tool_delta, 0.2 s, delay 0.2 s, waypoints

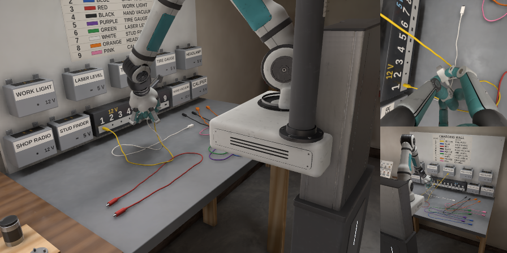R -181 393 1151, -1 82 58, -1 58 -82, 39, tips 0 28 100, 14 -2 146, 16 22 108, -16 22 108, -15 -2 146. Base. Camera 526, -2 36 93, 100 5 0

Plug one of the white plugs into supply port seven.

R501499500500500500499t500500500i488501494m500500500r500500501l512501494 B500569500
